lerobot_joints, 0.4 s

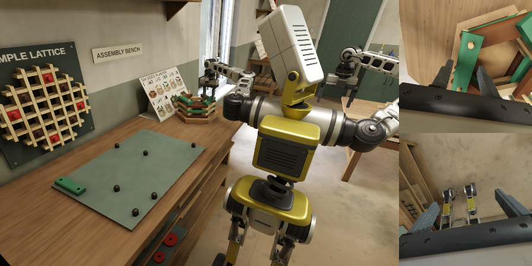R joints 129 39 -99 104 -57 97 -115, 378 -141 295, 0 0 -100, 0 -100 0, 110. L joints 97 5 87 64 85 95 111, 464 527 159, 1 0 -100, 0 100 0, 48. Torso joints 402. Base. Camera -728 -15 632, 78 39 -49, 46 -88 3
{"right_j1.pos": 128.6, "right_j2.pos": 38.6, "right_j3.pos": -99.4, "right_j4.pos": 104.1, "right_j5.pos": -57.3, "right_j6.pos": 97.5, "right_j7.pos": -114.8, "right_grip.pos": 100, "left_j1.pos": 96.7, "left_j2.pos": 4.5, "left_j3.pos": 87.0, "left_j4.pos": 64.4, "left_j5.pos": 85.4, "left_j6.pos": 95.0, "left_j7.pos": 110.7, "left_grip.pos": 44, "t1.pos": 401.8, "forward.pos": 0.0, "left.pos": 0.0, "turn_left.pos": 0.0}

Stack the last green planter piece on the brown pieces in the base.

{"right_j1.pos": 128.6, "right_j2.pos": 38.5, "right_j3.pos": -99.4, "right_j4.pos": 104.1, "right_j5.pos": -57.3, "right_j6.pos": 97.5, "right_j7.pos": -114.8, "right_grip.pos": 100, "left_j1.pos": 100.1, "left_j2.pos": 4.7, "left_j3.pos": 83.3, "left_j4.pos": 79.4, "left_j5.pos": 81.5, "left_j6.pos": 97.8, "left_j7.pos": 101.6, "left_grip.pos": 44, "t1.pos": 401.7, "forward.pos": -0.3, "left.pos": 0.0, "turn_left.pos": 0.0}
